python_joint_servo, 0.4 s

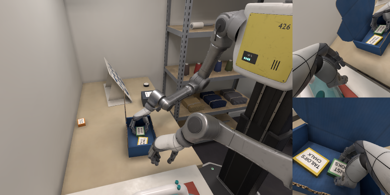R joints -5 21 -18 100 4 -51 49, 532 -297 23, 9 26 -96, 95 -32 0, 45, tips 13 20 134, 25 80 135, 7 81 135, -11 82 131. L joints 47 41 -78 113 24 -56 55, 558 33 171, 0 0 -100, -77 63 0, 27, tips 15 -29 134, 24 -72 136, 7 -73 135, -12 -73 131. Torso joints 912. Base. Camera 784 391 700, -34 -79 -51, -92 40 0
right.servo_j([-0.079, 0.366, -0.317, 1.739, 0.065, -0.892, 0.849])
right.gripper.move(0.045)
right.move_thumb(0.013, 0.020, 0.134)
right.move_index(0.025, 0.080, 0.135)
right.move_middle(0.007, 0.081, 0.135)
right.move_ring(-0.011, 0.082, 0.131)
left.servo_j([0.824, 0.715, -1.359, 1.979, 0.421, -0.978, 0.953])
left.gripper.move(0.027)
left.move_thumb(0.015, -0.029, 0.134)
left.move_index(0.024, -0.072, 0.136)
left.move_middle(0.007, -0.073, 0.135)
left.move_ring(-0.012, -0.073, 0.131)
torso.move(0.912)
base.move(0.000, 0.000, 0.000)

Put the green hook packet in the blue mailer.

right.gripper.move(0.048)
right.move_thumb(0.013, 0.019, 0.134)
right.move_index(0.025, 0.082, 0.135)
right.move_middle(0.007, 0.084, 0.135)
right.move_ring(-0.011, 0.084, 0.131)
left.move_index(0.024, -0.072, 0.135)
left.move_middle(0.007, -0.073, 0.136)
